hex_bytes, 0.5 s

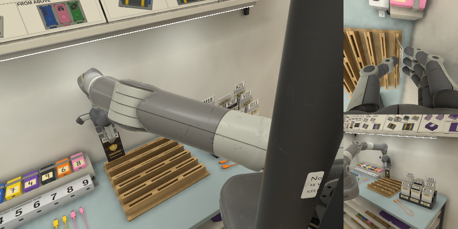R -341 563 770, -7 99 12, -51 -14 85, 12, tips 0 -19 176, 30 17 178, 0 17 178, -30 17 178. Camera 735, -6 53 85, 99 11 0

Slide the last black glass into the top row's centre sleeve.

80180381B800800800FB180083F7FF8007AF8008007CA80A8007AF800
